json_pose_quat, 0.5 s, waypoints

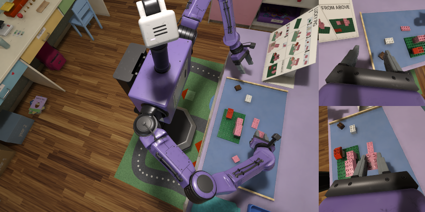R 578 -36 128, 8 73 -68, 99 -11 0, 30. L 428 346 146, 66 -25 -71, -34 -94 0, 72. Base. Camera 258 -362 1077, -24 30 -92, 93 36 -13
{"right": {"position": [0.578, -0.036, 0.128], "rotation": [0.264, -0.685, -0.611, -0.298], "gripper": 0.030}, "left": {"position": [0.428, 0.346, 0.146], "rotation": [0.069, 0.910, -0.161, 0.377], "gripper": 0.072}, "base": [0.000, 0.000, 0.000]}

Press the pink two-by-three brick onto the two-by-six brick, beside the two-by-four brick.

{"right": {"position": [0.486, 0.036, 0.108], "rotation": [0.279, -0.652, -0.645, -0.285], "gripper": 0.000}, "left": {"position": [0.428, 0.346, 0.145], "rotation": [0.065, 0.911, -0.154, 0.377]}, "base": [0.000, 0.000, 0.001]}
